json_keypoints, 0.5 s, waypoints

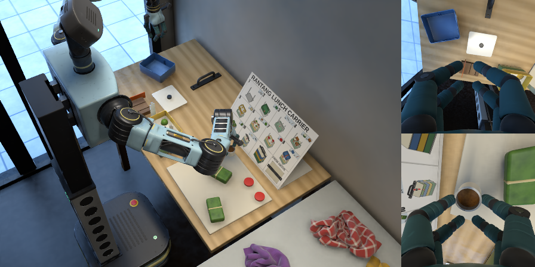R 494 -214 889, 16 4 -99, -96 -24 -17, 35, tips 19 -25 131, 19 26 131, -19 14 128, -19 -13 128. L 464 303 1146, 0 0 -100, 17 -99 0, 15, tips 19 15 131, 19 -15 131, -19 -15 131, -19 15 131. Base. Camera -182 -1055 2312, 34 53 -78, 84 -54 0
{"right": {"points": [474.9, -218.9, 1007.6, 520.8, -207.8, 893.9, 467.8, -221.0, 884.7], "thumb": [18.8, -25.4, 130.6], "index": [18.6, 26.2, 131.2], "middle": [-18.6, 13.6, 128.2], "ring": [-18.6, -13.3, 128.2]}, "left": {"points": [463.7, 303.3, 1265.9, 466.8, 286.1, 1146.0, 461.1, 320.2, 1145.9], "thumb": [18.6, 15.3, 130.8], "index": [18.6, -15.5, 131.2], "middle": [-18.6, -15.2, 131.5], "ring": [-18.6, 15.0, 130.9]}, "base": [0.0, 0.0, 0.000]}

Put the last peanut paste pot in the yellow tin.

{"right": {"points": [414.5, -112.2, 1067.0, 451.5, -124.0, 951.6, 412.6, -111.5, 945.2], "thumb": [18.8, -24.1, 130.1], "index": [18.6, 22.3, 130.2], "middle": [-18.6, 22.5, 130.4], "ring": [-18.6, -22.2, 130.5]}, "left": {"points": [463.9, 304.0, 1266.0, 466.9, 286.7, 1146.1, 461.1, 320.9, 1146.0], "thumb": [18.5, 15.9, 130.9], "index": [18.6, -15.4, 131.3], "middle": [-18.6, -15.1, 131.5], "ring": [-18.6, 15.1, 130.9]}}
